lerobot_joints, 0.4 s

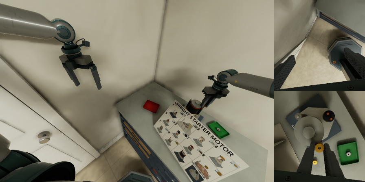R joints 93 49 -105 84 -87 77 -155, 667 -385 1068, 0 0 -100, 17 -99 0, 23. L joints -23 127 27 121 120 -72 42, 469 371 1290, 0 0 -100, 0 -100 0, 128. Torso joints 882. Base. Camera 137 18 1613, 72 16 -68, 21 -98 0
{"right_j1.pos": 92.5, "right_j2.pos": 49.4, "right_j3.pos": -105.0, "right_j4.pos": 84.3, "right_j5.pos": -87.1, "right_j6.pos": 76.9, "right_j7.pos": -155.4, "right_grip.pos": 18, "left_j1.pos": -23.3, "left_j2.pos": 127.5, "left_j3.pos": 27.2, "left_j4.pos": 120.6, "left_j5.pos": 119.6, "left_j6.pos": -72.4, "left_j7.pos": 42.5, "left_grip.pos": 100, "t1.pos": 881.9, "forward.pos": 0.0, "left.pos": 0.0, "turn_left.pos": 0.0}

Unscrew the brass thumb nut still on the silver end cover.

{"right_j1.pos": 92.4, "right_j2.pos": 49.4, "right_j3.pos": -104.8, "right_j4.pos": 84.3, "right_j5.pos": -87.2, "right_j6.pos": 77.0, "right_j7.pos": -120.3, "right_grip.pos": 29, "left_j1.pos": -23.2, "left_j2.pos": 127.4, "left_j3.pos": 27.2, "left_j4.pos": 120.7, "left_j5.pos": 119.6, "left_j6.pos": -72.4, "left_j7.pos": 42.5, "left_grip.pos": 100, "t1.pos": 881.9, "forward.pos": 0.0, "left.pos": 0.0, "turn_left.pos": 0.0}
